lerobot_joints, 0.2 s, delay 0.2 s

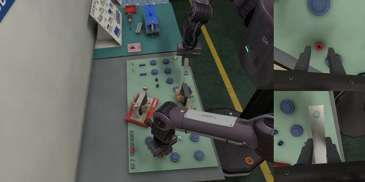R joints 124 39 -115 130 -72 18 97, 362 -136 925, 0 0 -100, -99 16 0, 24. L joints 108 42 -127 86 -67 15 -107, 539 289 834, 0 0 -100, -86 -50 0, 33. Torso joints 658. Base. Camera 587 587 1659, 4 -61 -79, -100 4 -9
{"right_j1.pos": 124.2, "right_j2.pos": 39.4, "right_j3.pos": -115.5, "right_j4.pos": 130.1, "right_j5.pos": -71.5, "right_j6.pos": 17.8, "right_j7.pos": 96.9, "right_grip.pos": 22, "left_j1.pos": 108.4, "left_j2.pos": 42.3, "left_j3.pos": -126.7, "left_j4.pos": 86.0, "left_j5.pos": -66.7, "left_j6.pos": 14.7, "left_j7.pos": -107.4, "left_grip.pos": 30, "t1.pos": 657.6, "forward.pos": 0.0, "left.pos": 0.0, "turn_left.pos": 0.0}

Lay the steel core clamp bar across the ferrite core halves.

{"right_j1.pos": 123.3, "right_j2.pos": 22.6, "right_j3.pos": -111.1, "right_j4.pos": 119.9, "right_j5.pos": -68.2, "right_j6.pos": 22.6, "right_j7.pos": 99.2, "right_grip.pos": 12, "left_j1.pos": 108.4, "left_j2.pos": 42.4, "left_j3.pos": -126.7, "left_j4.pos": 86.1, "left_j5.pos": -66.7, "left_j6.pos": 14.6, "left_j7.pos": -107.4, "left_grip.pos": 30, "t1.pos": 658.1, "forward.pos": 0.0, "left.pos": 0.1, "turn_left.pos": 0.0}
